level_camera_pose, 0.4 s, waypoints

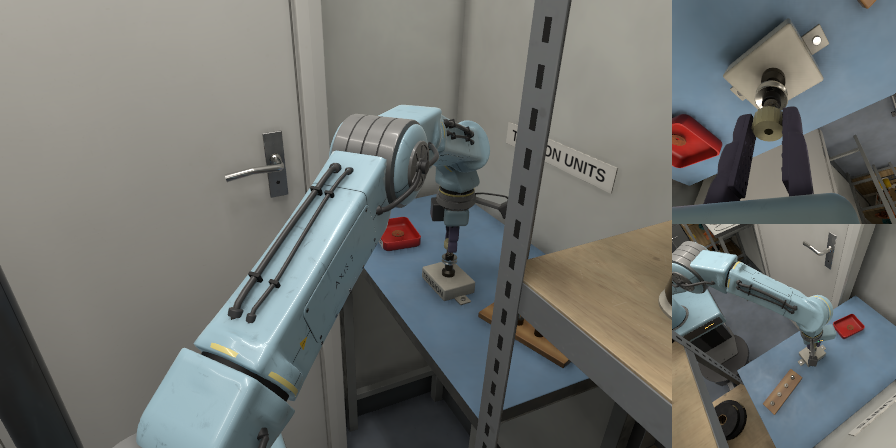R 198 505 805, 0 100 0, -5 0 -100, 23. Camera 609, -2 49 87, 100 5 0
R549626451500600500495500400023

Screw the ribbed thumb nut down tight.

R548626452499600500461500408000
